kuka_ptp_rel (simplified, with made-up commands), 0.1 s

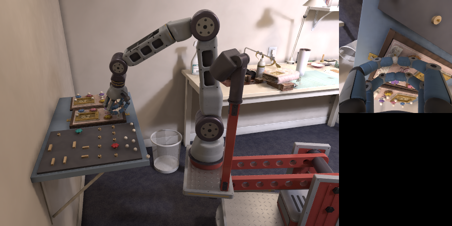R joints -1 1 120 -12 48 -41, 755 -32 855, 20 -16 -97, 65 76 1, 7, tips 19 -11 130, 18 11 131, -18 6 130, -18 -6 130. Torso joints 153. Base. Camera 387 1019 1382, 9 -89 -44, -99 -11 0

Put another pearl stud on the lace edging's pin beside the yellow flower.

PTP_REL {A1 0.01, A2 -0.03, A3 0.31, A4 -0.05, A5 -0.28, A6 0.07}
GRIP(0.0)
